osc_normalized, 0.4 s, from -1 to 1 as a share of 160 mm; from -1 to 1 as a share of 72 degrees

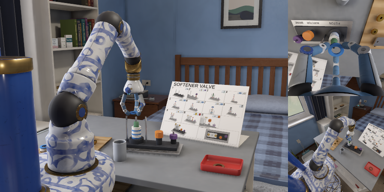R 584 51 175, 0 1 -100, 32 95 1, 38, tips 0 -27 146, 23 13 146, -24 14 146. Base. Camera -643 -573 510, 89 42 -19, 42 -91 -2

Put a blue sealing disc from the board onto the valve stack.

[0.025, -0.032, -0.005, 0.001, 0.001, -0.008, 0.67, 0.000, 0.000, 0.000, 0.000, 0.000, 0.000, 0.000, 0.000, 0.000, 0.000, 0.000, 0.000]
